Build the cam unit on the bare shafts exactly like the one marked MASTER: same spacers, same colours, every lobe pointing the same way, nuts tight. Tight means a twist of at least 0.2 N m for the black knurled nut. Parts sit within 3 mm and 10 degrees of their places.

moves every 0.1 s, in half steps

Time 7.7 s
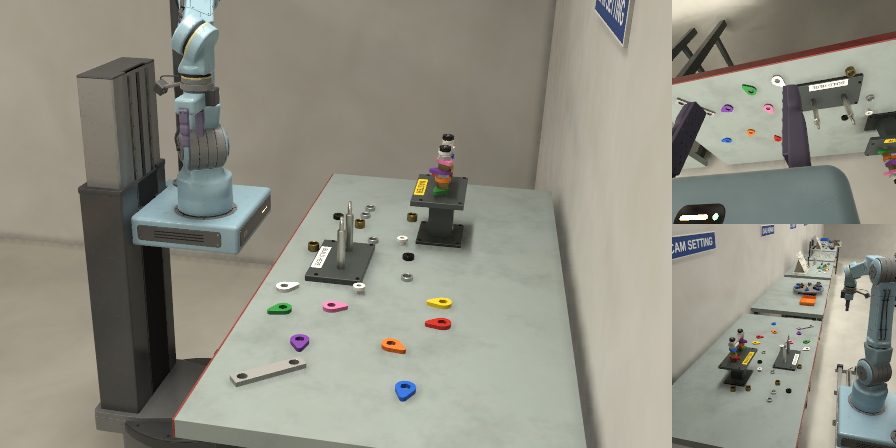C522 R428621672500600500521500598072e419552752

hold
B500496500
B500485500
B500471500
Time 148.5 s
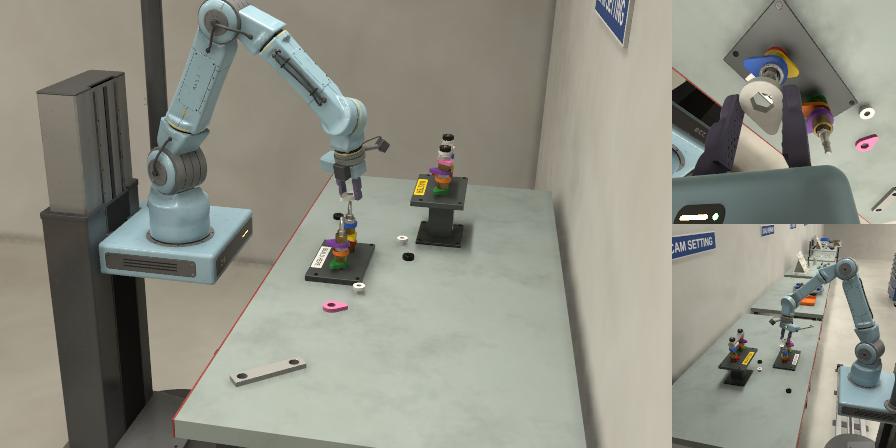C522 R514660688517597519575500434034e442561696

R500516500
R499532502
R500542500
R500540500
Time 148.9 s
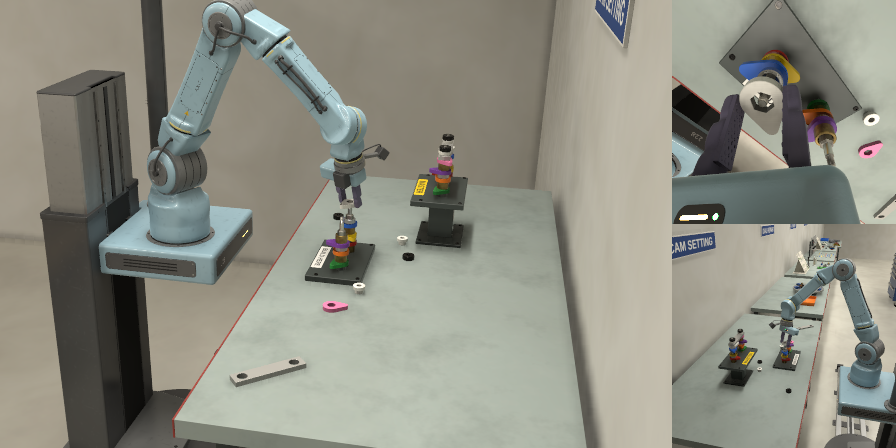C522 R514666688517597519575500434034e445563694

R500528500
R500516500
R500508500
R500508500
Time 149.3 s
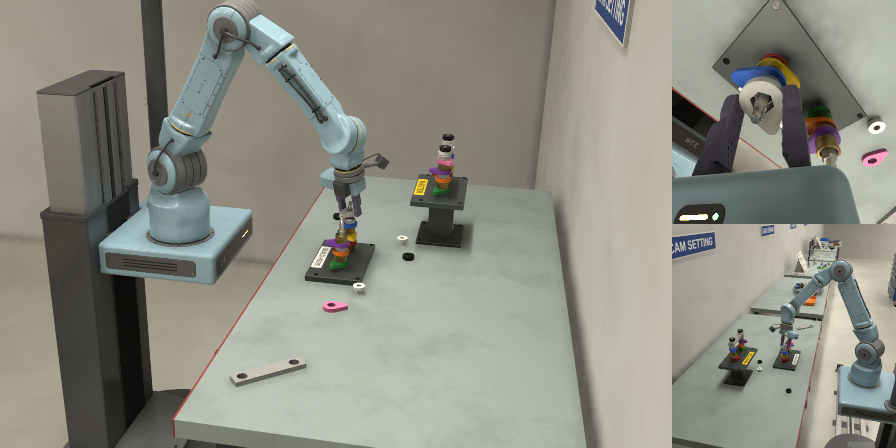C522 R514670688517597519575500434034e447564693

R500510500
R500510500
R500508500
R500504500
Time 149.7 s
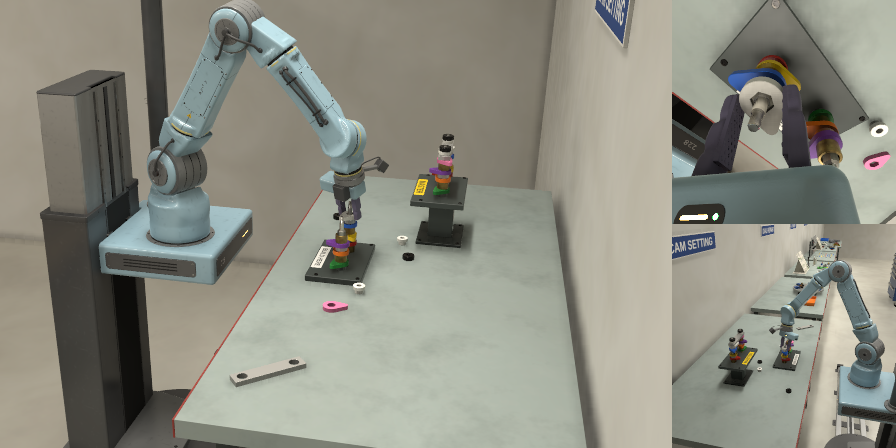C522 R514672688517597519575500434034e448565692

R500502500
hold
hold
R500500500500500500511
hold
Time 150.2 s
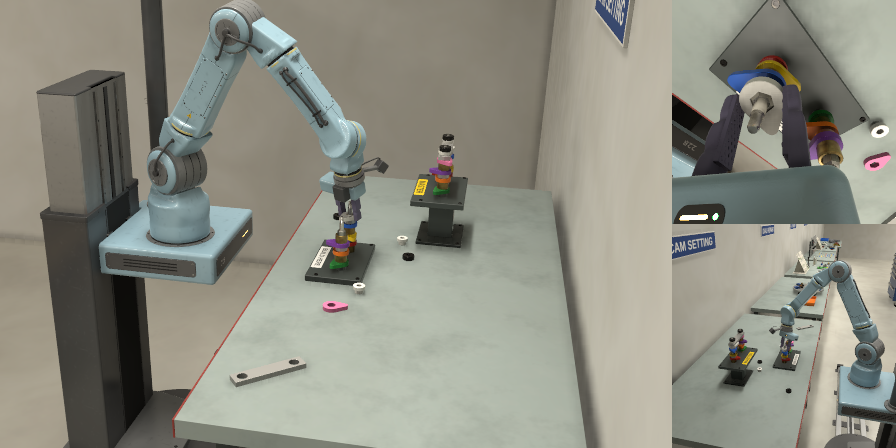C522 R514672688517597519575500434034e449565692

hold
hold
R500498500
R503482500e490496500
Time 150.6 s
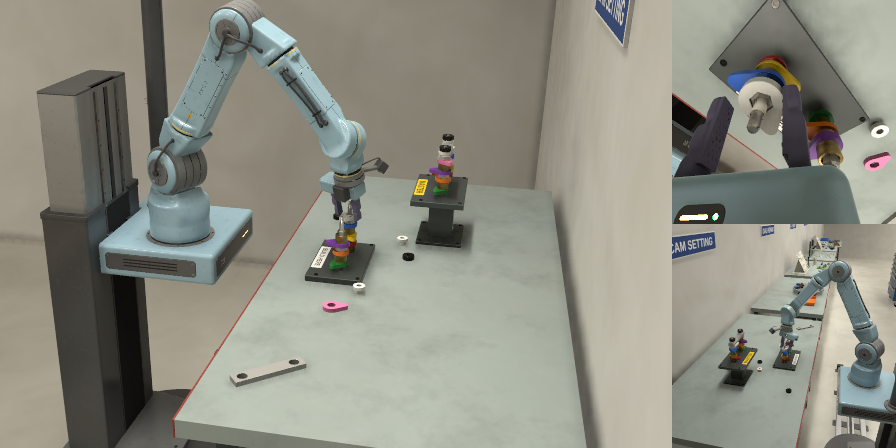C522 R514672688517597519575500434045e449565692

R505460496e481490506
R503436492500492500500
R500426490501482498505
R495442469505464496500
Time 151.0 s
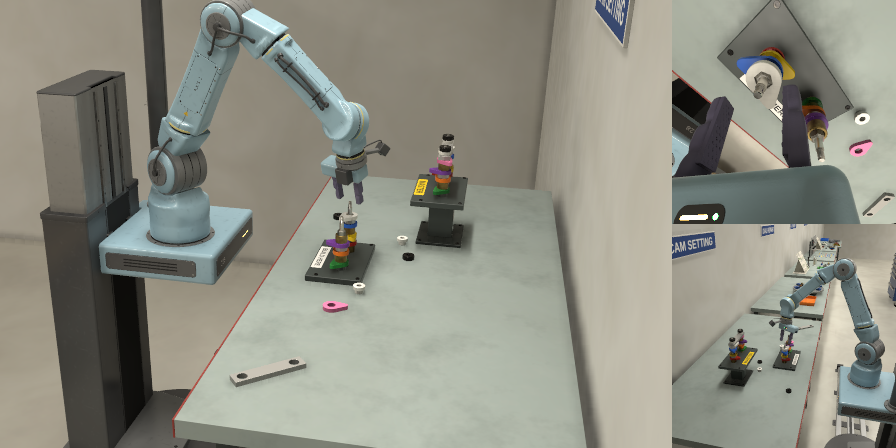C522 R515660687516596521579500439047e443562694

R490472446508448496500
R490496433510438497500
R489506434510434497500
R489514437508434499500
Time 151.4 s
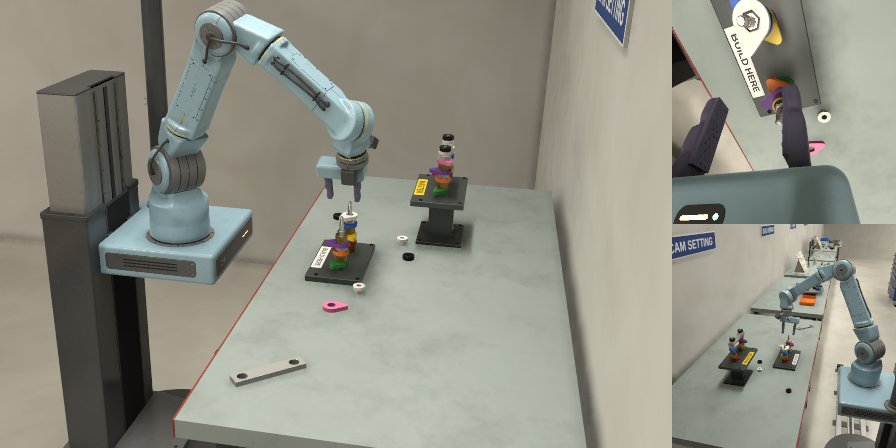C522 R512657674507594532598500478050e443566682

R488518439510436500500e516544427
R487520443510436500500e518548431
R484522444509436502500e521548441
R485524447508434503500
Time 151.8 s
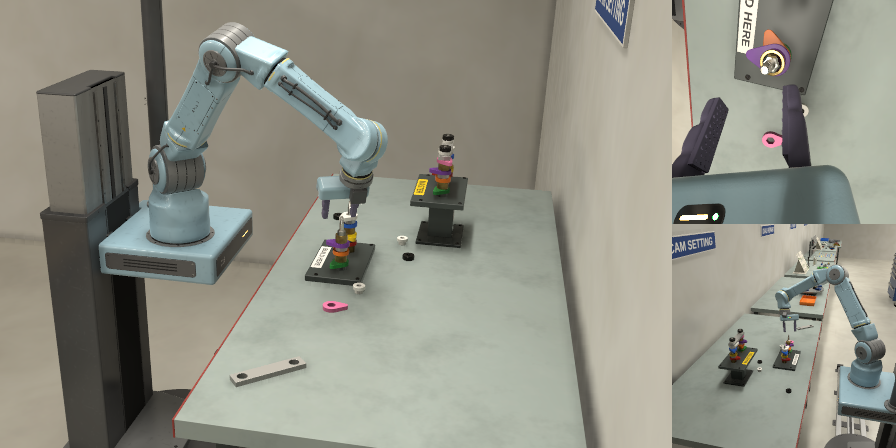C522 R509661661489592539596500527050e447576668

R485526447509434504500
R483528445509434504500
R483530445508434506500
R483530445507436508500
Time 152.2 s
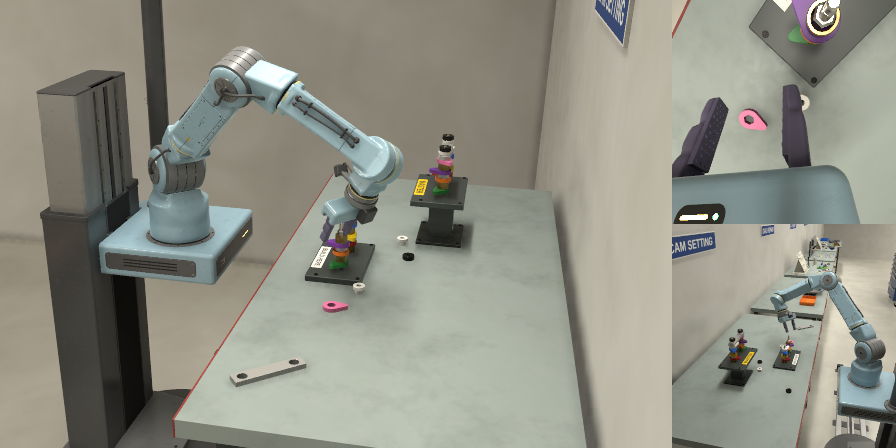C522 R505667649467588534572500570050e453587660

R483534445504436508500
R482540444504436508500
R482542444504436508500
R482546450501440508500
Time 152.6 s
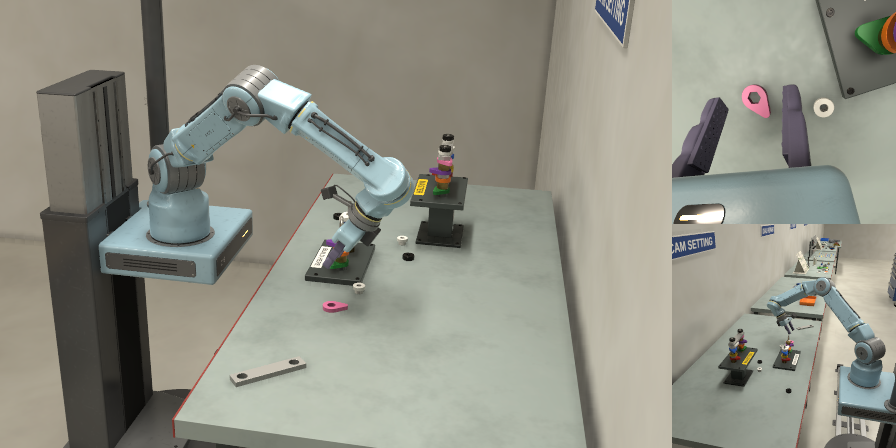C522 R502675636449585517531499595050e460595657

R485546459500446507500e517526490
R490542473501458506500
R495534484499470504500
R496520495499484502500
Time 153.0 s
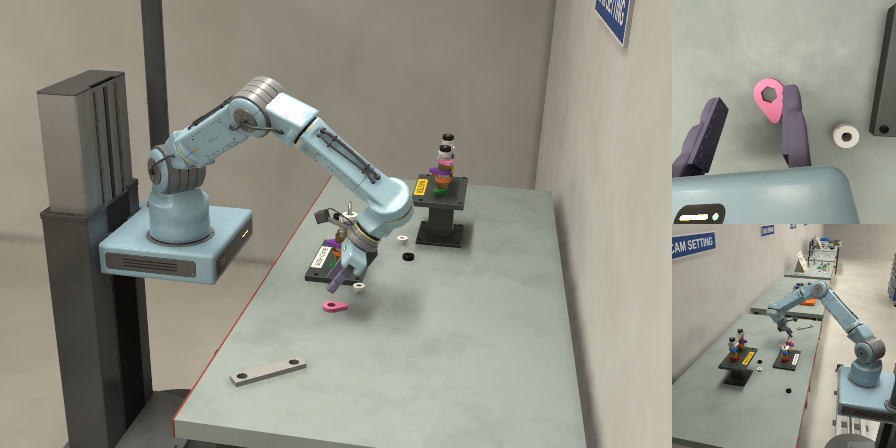C522 R499684630443582500499499600050e463600655

hold
hold
hold
R501518498
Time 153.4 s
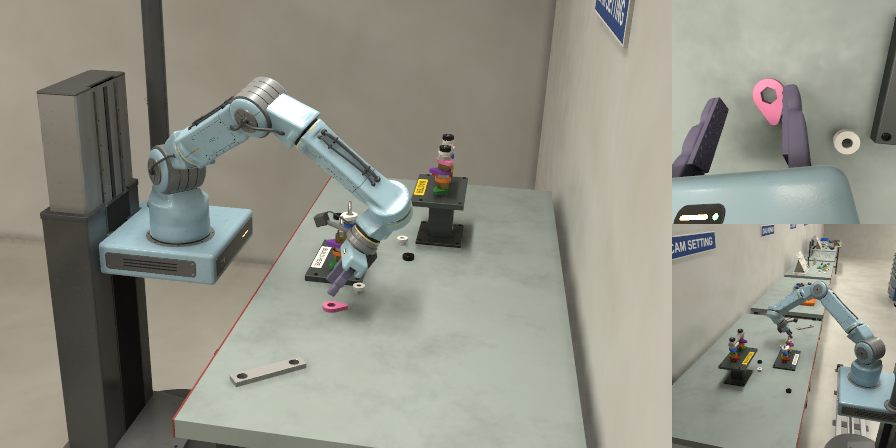C522 R499685630443582499497500600050e463600655

R501536498
R501542498
R500538500
R500528497
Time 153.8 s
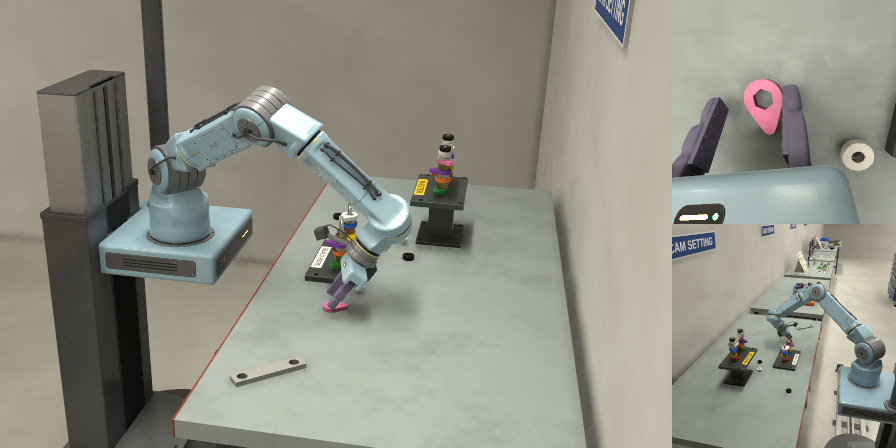C522 R499693630443582499498500600050e465604653

R500520497
R500512497
R500506497500500500477
hold
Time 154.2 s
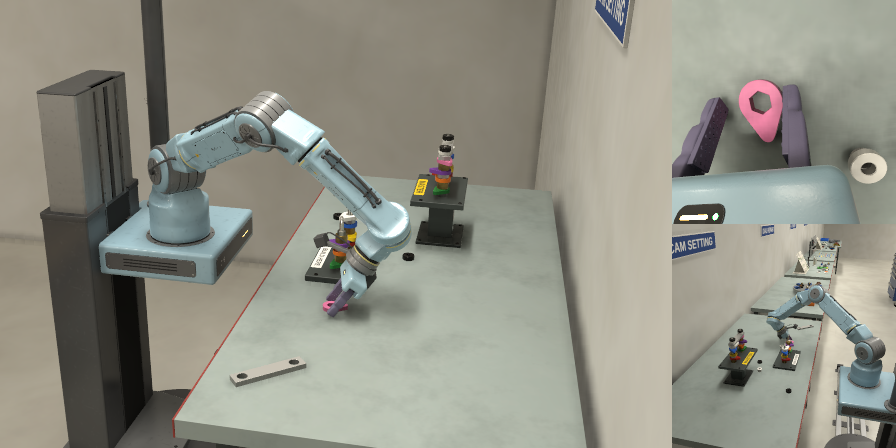C522 R499696629443582499497500600050e465606653

R501500498
R501500498
hold
hold
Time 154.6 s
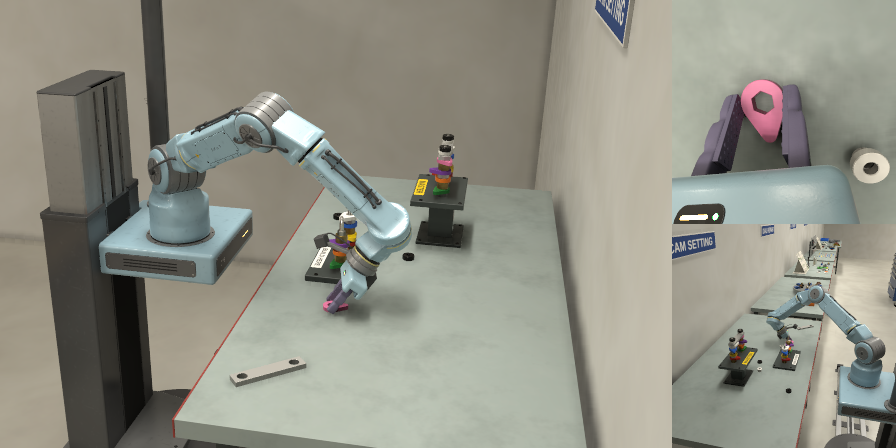C522 R499696629443582499497500600034e466607652

hold
R500500500500500500490
hold
hold
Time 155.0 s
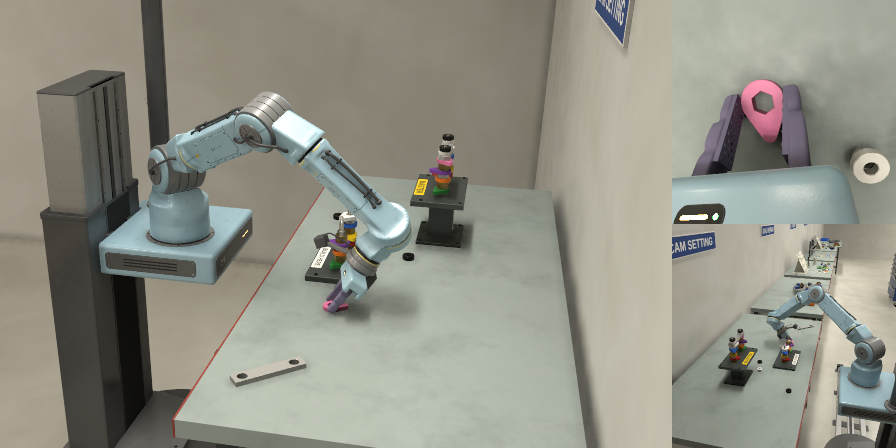C522 R499696629443582499497500600034e466607652

R500474500
R502448501500504500500e488472509
R505426514500520500500e486466512
R509420529500540500500e488468516
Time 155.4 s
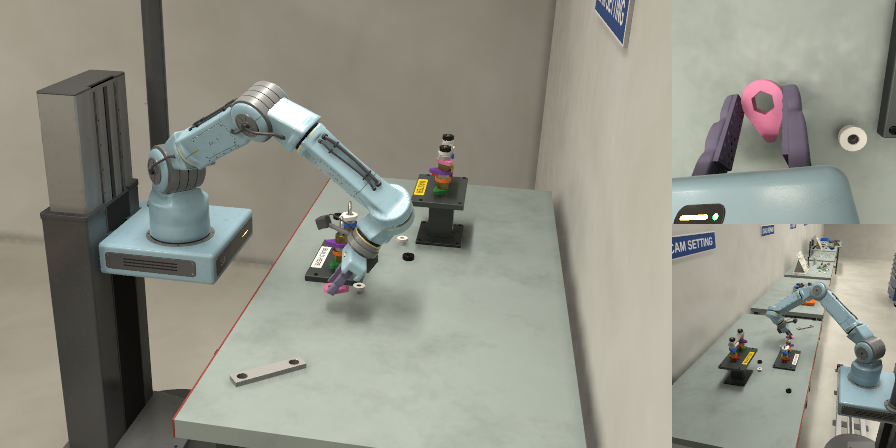C522 R500684630443582505508500600034e464602654

R513420547500552500500e490468517
R515424558502558501500
R515432563502562501500
R517440565500562500500
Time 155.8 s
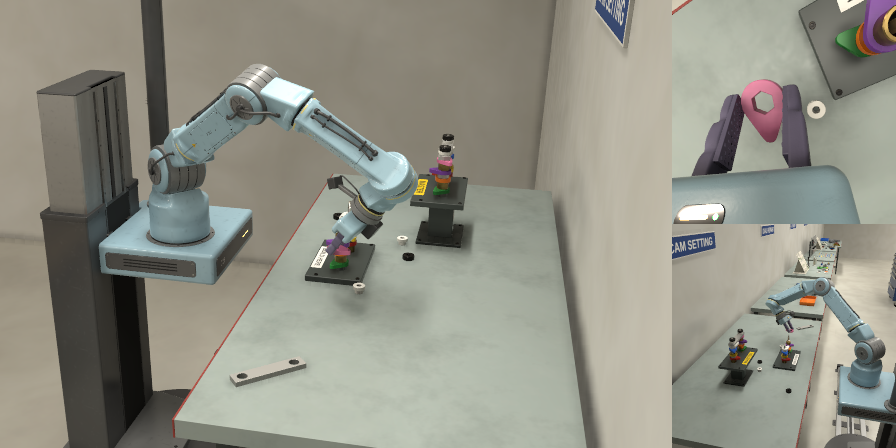C522 R503668643450582528550500586034e460594658

R519444569500562500500
R518448573502562501500
R519454579502560501500
R516464579501558498500e467454528
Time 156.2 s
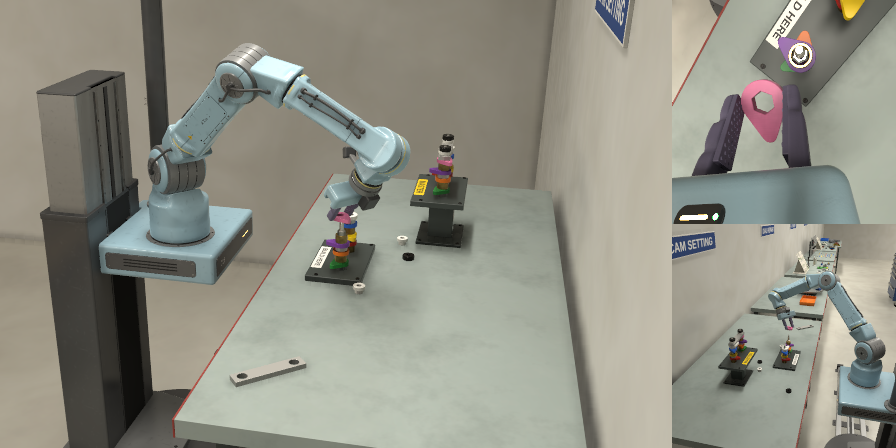C522 R507657659468582547583501555034e455584664

R513486567501546498500e472466521
R510504547500534500500
R508518526500522500500
R503520512500514500500
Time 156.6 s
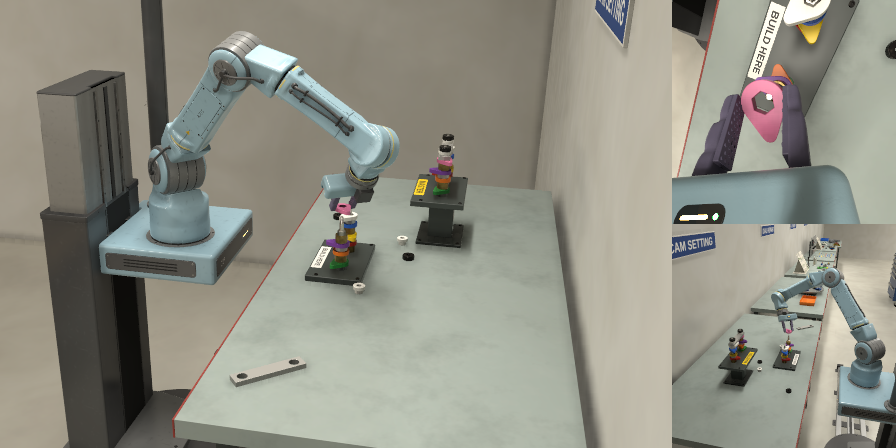C522 R509658668480582554594500534034e451579668

R500514503
R500506500500502500500
hold
hold
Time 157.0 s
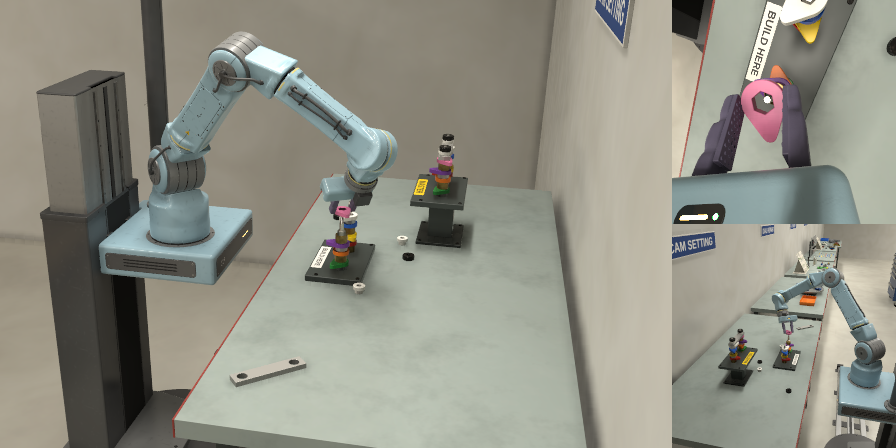C522 R509660669481582554595500532034e451579667

R500516500
R498532499
R500540497500502500500
R500538500
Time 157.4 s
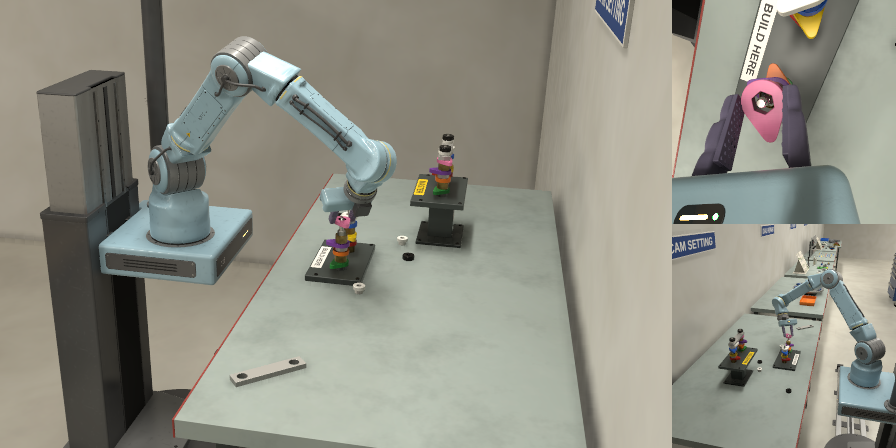C522 R509666668482582554595500532034e453581666

R500528500
R500516500
R500508500
R500508500
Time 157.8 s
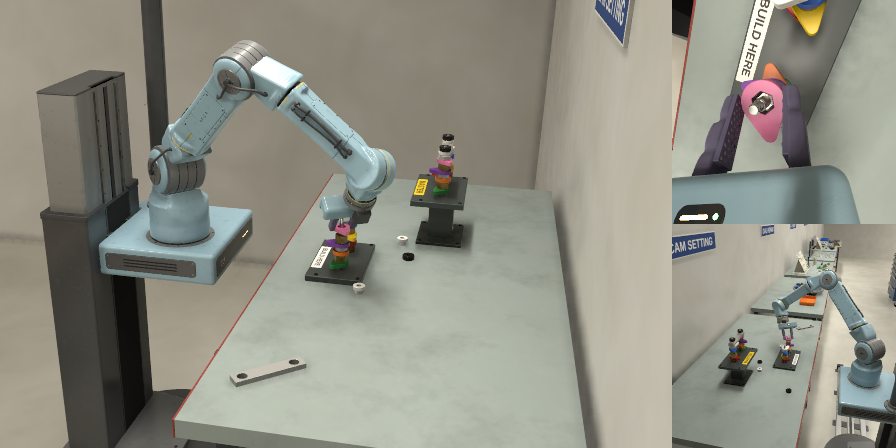C522 R509670669482582554595500532034e454583665

R500508500
R500508500
R500508500
hold
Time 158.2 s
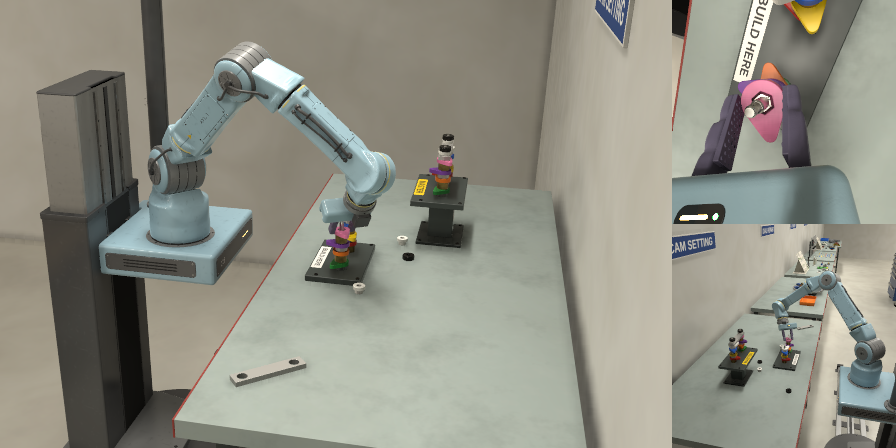C522 R509672668482582554595500532034e454584664

R500502500
R500502500
hold
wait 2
R500500500500500500511
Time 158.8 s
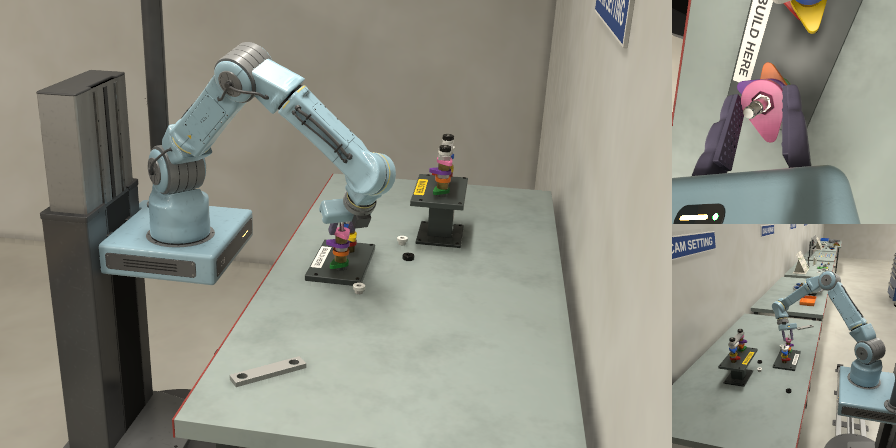C522 R509672668482582554595500532034e454584664

hold
hold
hold
R502490501
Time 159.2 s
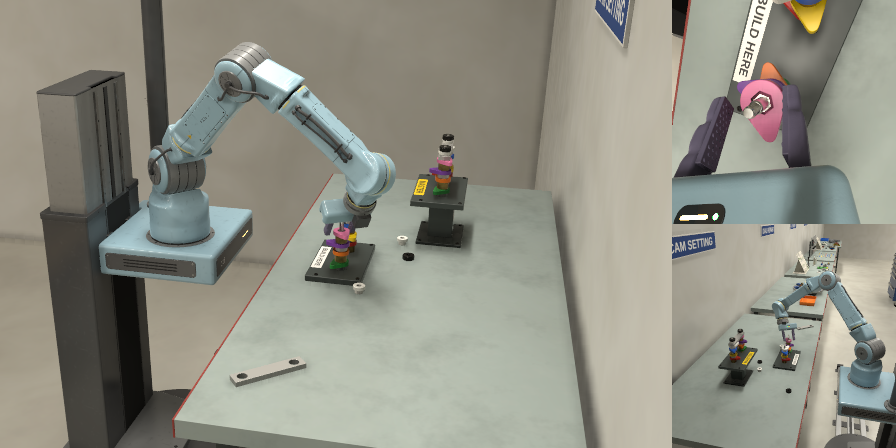C522 R509672668482582554595500532045e454584664

R504472501
R506450499500498500500
R501430496501494498500
R491434476500486500497
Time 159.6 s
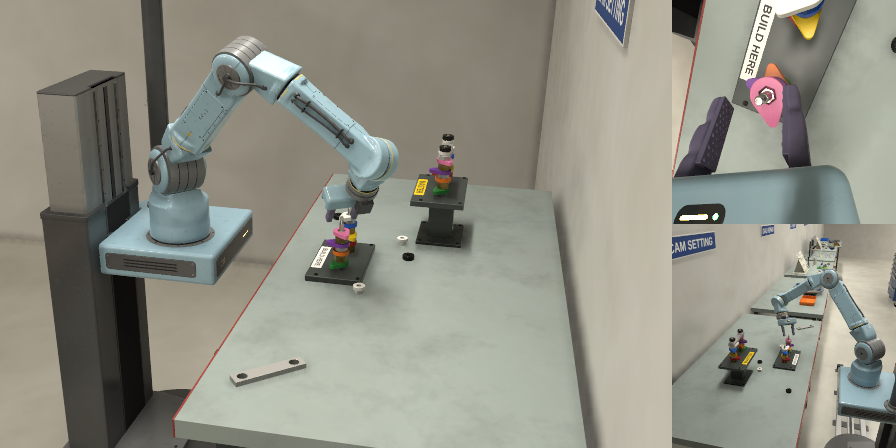C522 R510662668481582554594500534045e452580667

R477458443500474500500e489506482
R469482417502464501500e494524464
R464496407502460501500
R464504404500456500500
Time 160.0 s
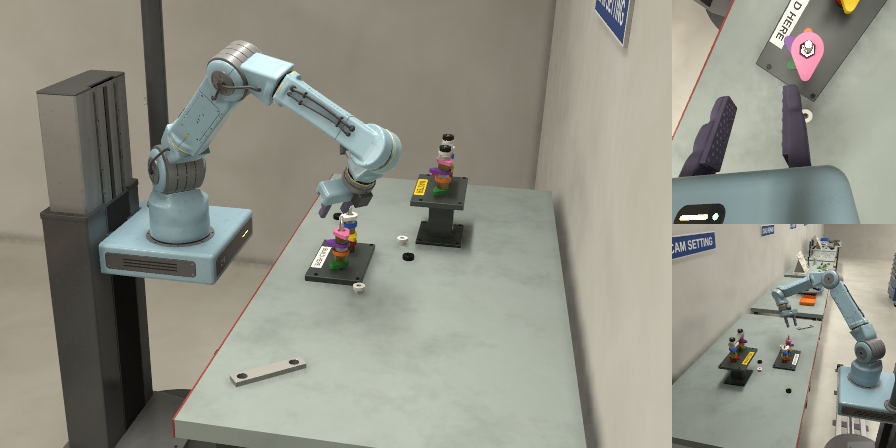C522 R504656652468582548584500555042e451584661

R462512403500454500500
R461516402500452500500
R459518400500450500500
R461520402499450502500
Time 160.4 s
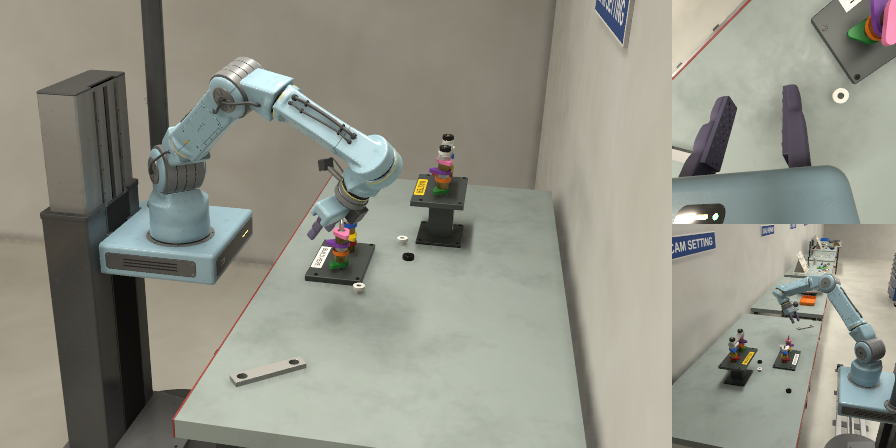C522 R495658631454582534559499581042e453591655

R461522402499450502500
R462526403500450500500
R461526402498450499500e493526472
R461528402498450499500
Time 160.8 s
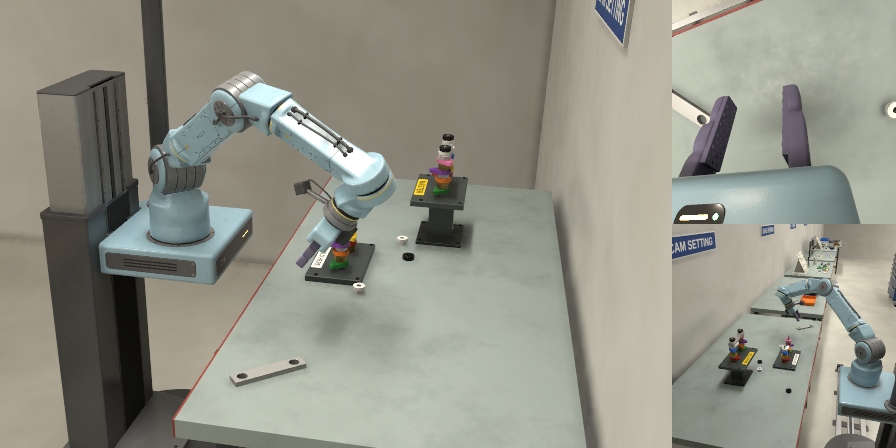C522 R487663610445582515526499597042e454597651

R461530402500450500500
R461534402499450502500
R462536403497452500500
R462538403498454499500e472528467
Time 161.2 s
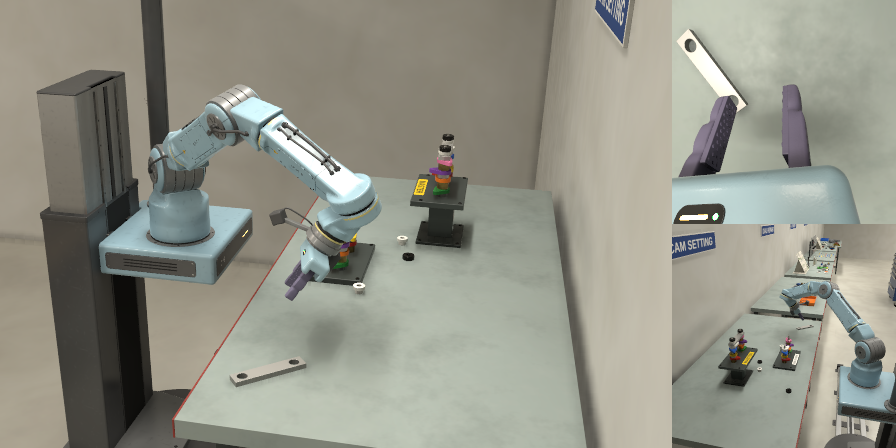C522 R478670589442582495490499599042e451602645

R462542403500454500500
R465546410500458500500
R471550421498462499500
R479546440498470499500
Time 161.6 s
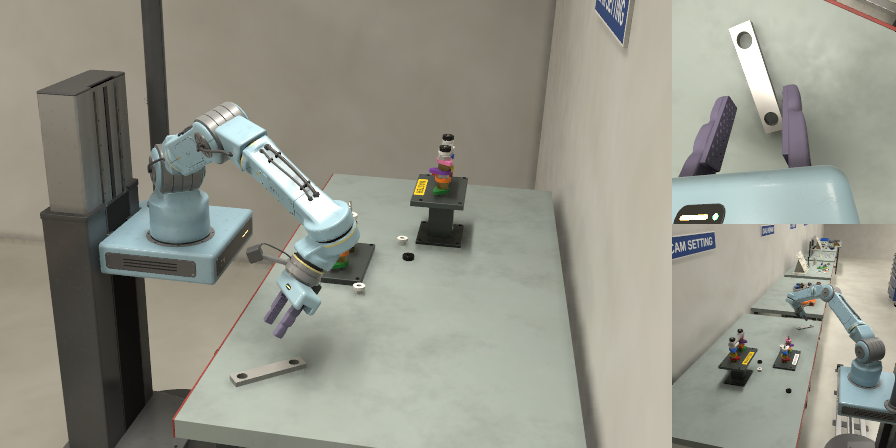C522 R471679570447582478460499592042e446609638

R489538464498480499500
R496526485498488499500
R499512494
R500504500500498500500
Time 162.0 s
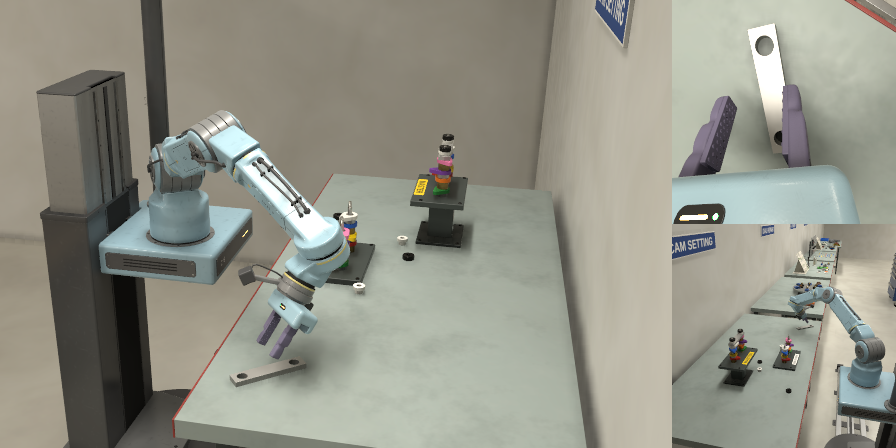C522 R469685565450582472451500587042e444612636

R500502500
hold
R500510500
R502526501
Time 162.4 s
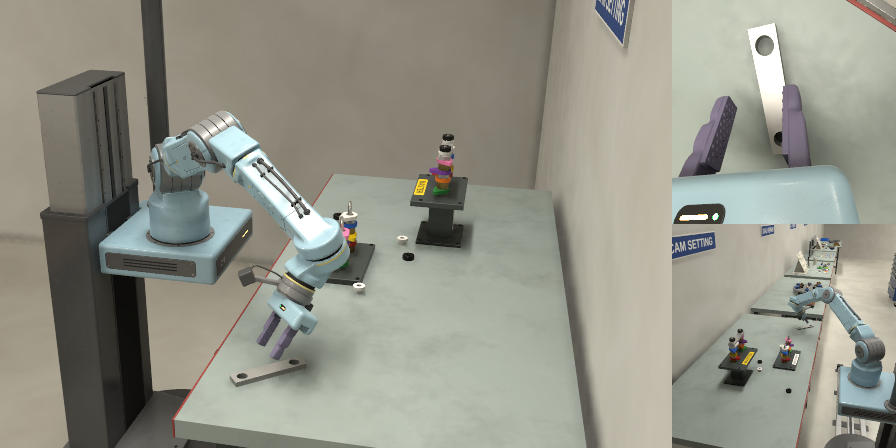C522 R469686565450582472451500587042e444613636

R502538501e496522489
R502542501
R500534500
R501524498
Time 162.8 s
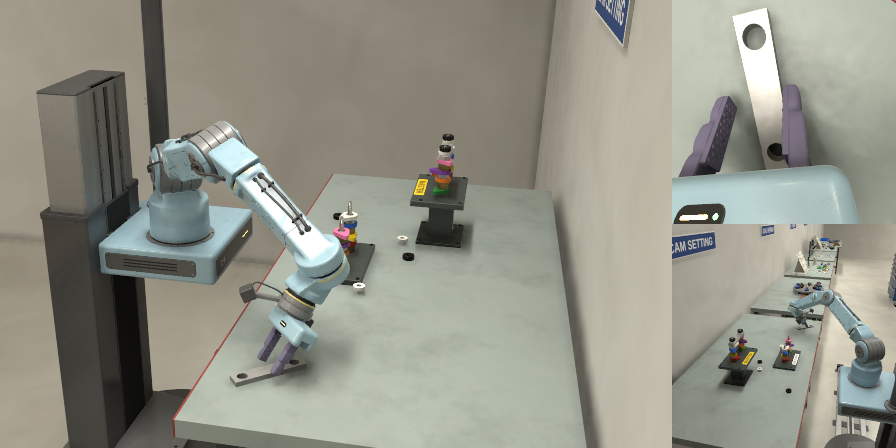C522 R469694565450582472451499587042e444617634

R501516498
R502508497
R502504497500500500477
hold
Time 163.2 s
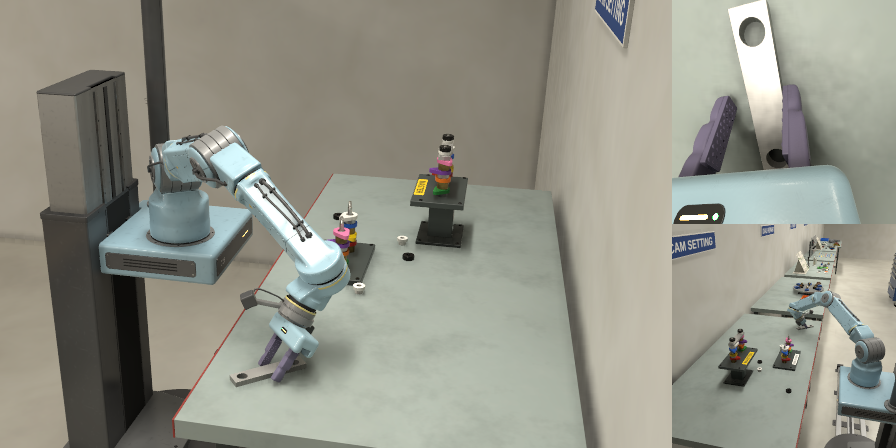C522 R470696565450582472451499587042e445619633

R501500498
hold
hold
hold
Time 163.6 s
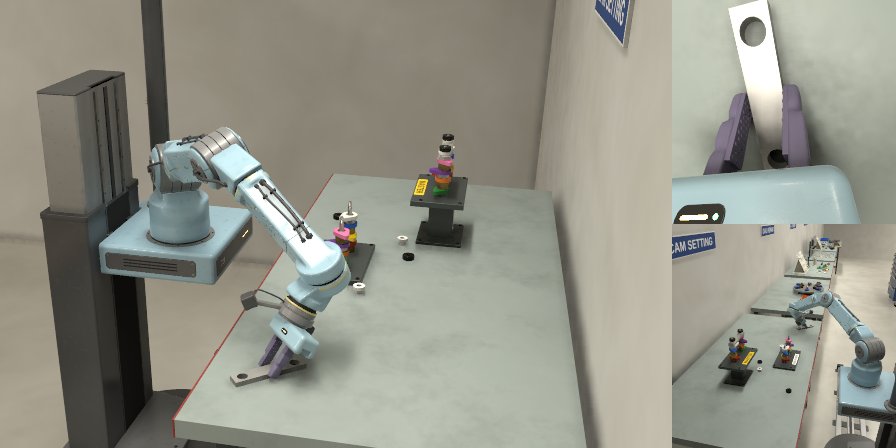C522 R470696564450582472451499587027e445620633

hold
hold
R500472500
R501444506
R507432528498494499490
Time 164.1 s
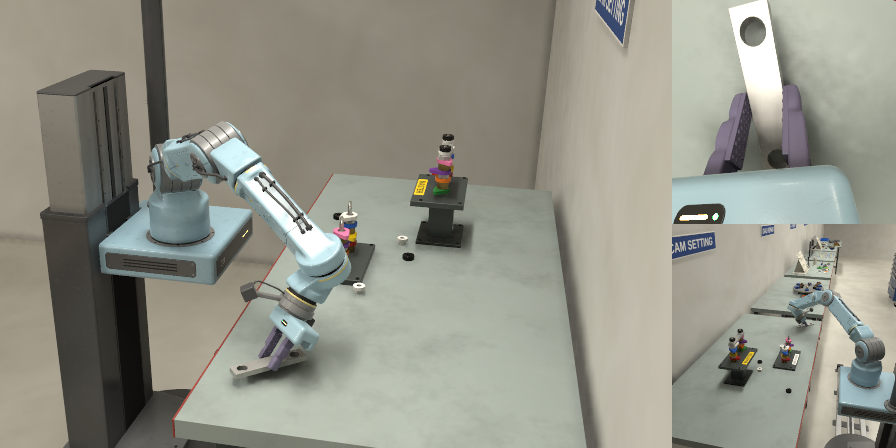C522 R470690565450582472451499587027e444616634

R515438551500488500500
R521442573500484500500e480418537
R526448586500482500500e479420542
R527454595500480500500
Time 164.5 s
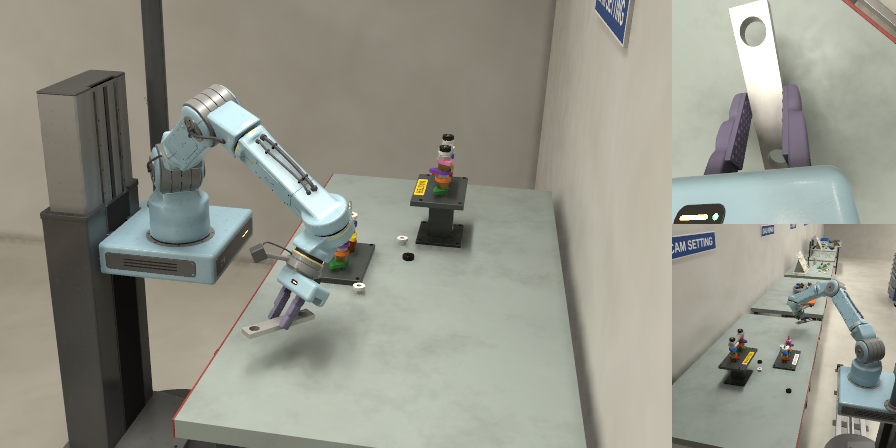C522 R474678579454582466441500581027e441599642

R528460597500480500500
R527464595502478501500
R528466597502478501500e492444548
R529468599500478500500e492450548
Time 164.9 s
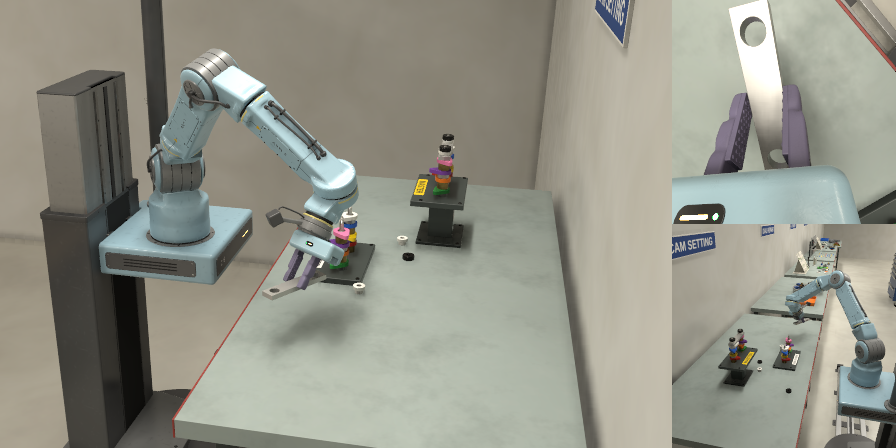C522 R480669600460582459428500570027e439584654

R529468599500478500500e495452551
R531470600501478498500e498456550
R529474599501478498500e499462549
R529476599500478500500e502466551
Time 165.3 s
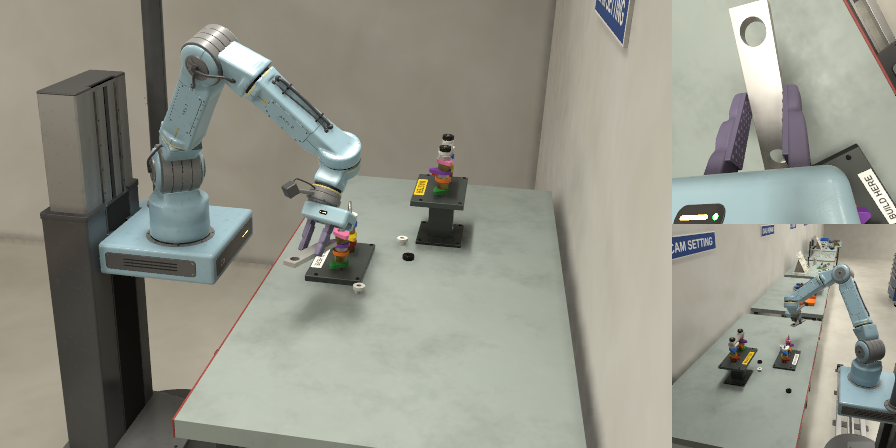C522 R487663622468582453417500556027e438574665

R529476599502478501500e503470550
R531476600502478501500e504472548
R530478601500478500500e507476545
R530482601500480500500
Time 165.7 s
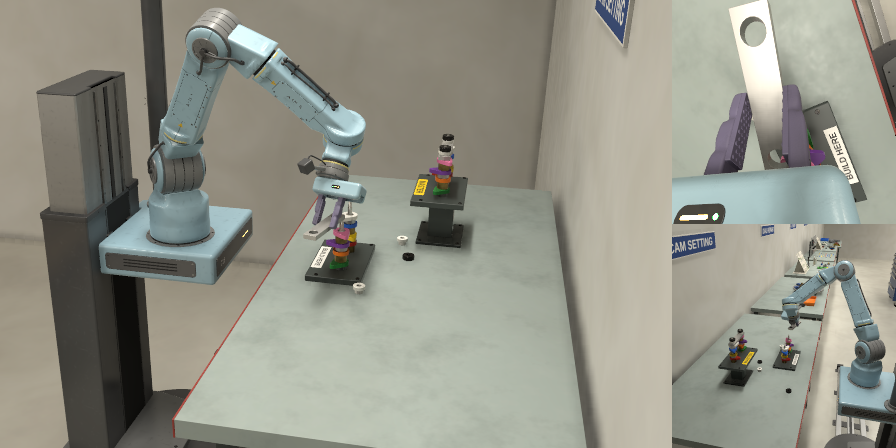C522 R494658644476582448409500542027e439568675

R531486600500480500500
R532490598500480500500
R530494601500480500500e521494533
R527502592500484500500e525502521
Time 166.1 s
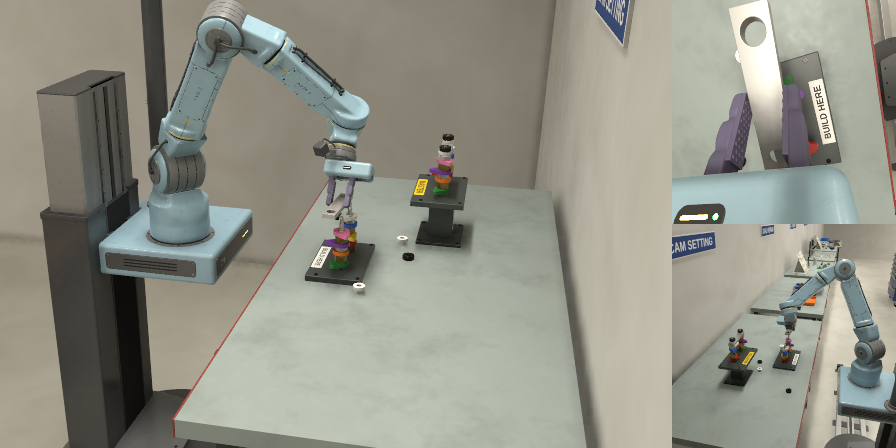C522 R500655666485582445404500527027e443565684

R525512578500486500500
R518518550500490500500
R508520523500494500500
R502514507
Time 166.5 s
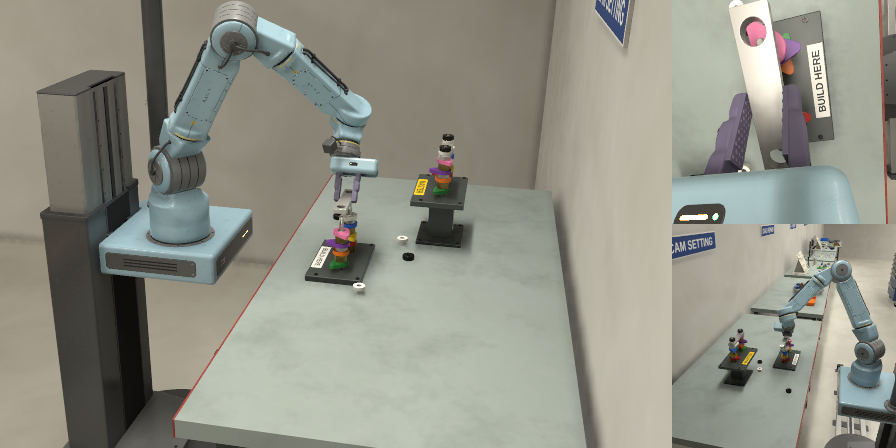C522 R504659678489582444402500519027e448567686

hold
hold
hold
R500514500
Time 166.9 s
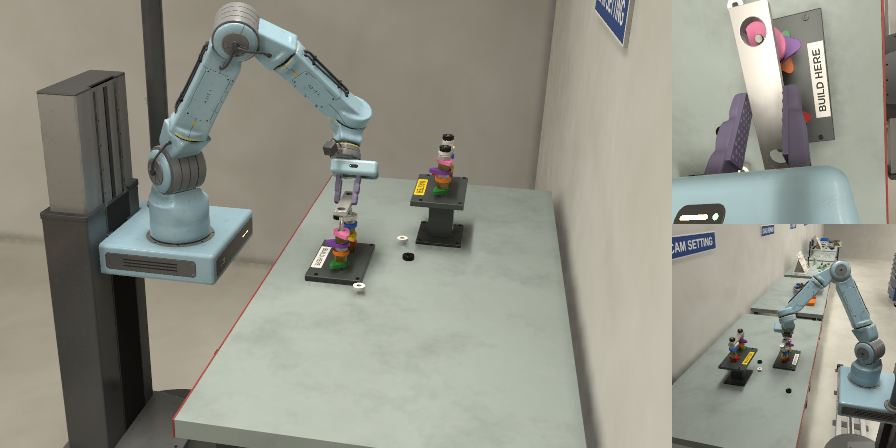C522 R504660678489582444402500520027e449567686

R500530500503498500500
R501538498
R501536498500500500500
R500528500
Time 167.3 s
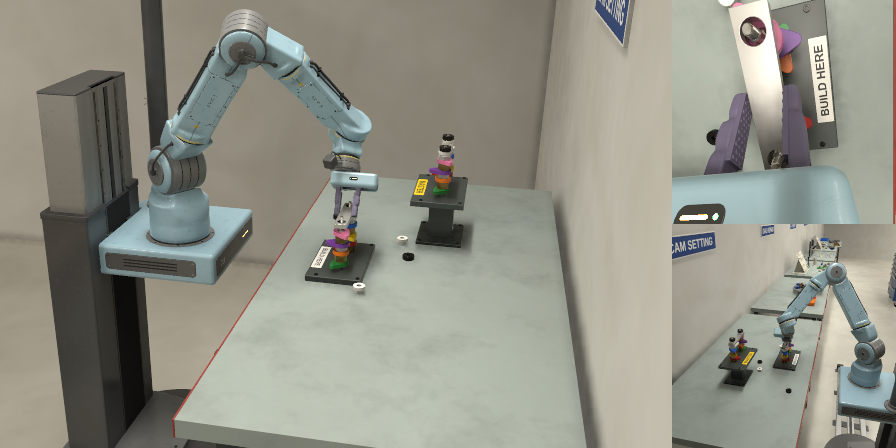C522 R504668678489582444402500519027e453571683

R500516500
R499508502
R500504500
R500502500
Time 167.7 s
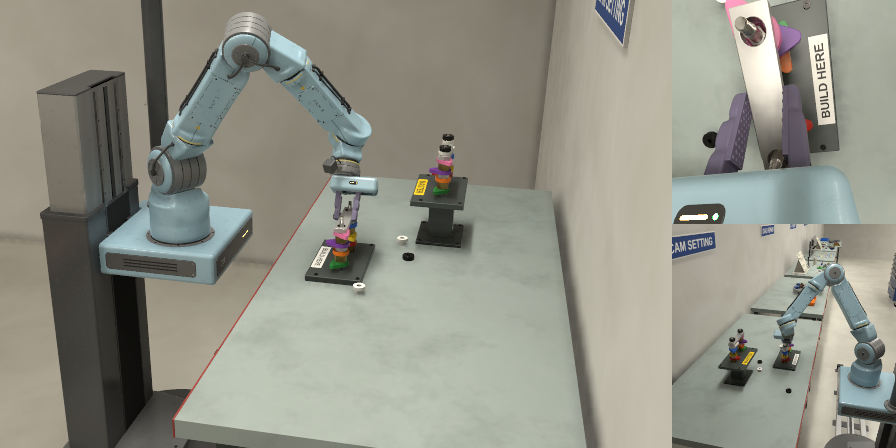C522 R504669678489582444402500519027e454572683

hold
hold
hold
R500500500500500500510
hold
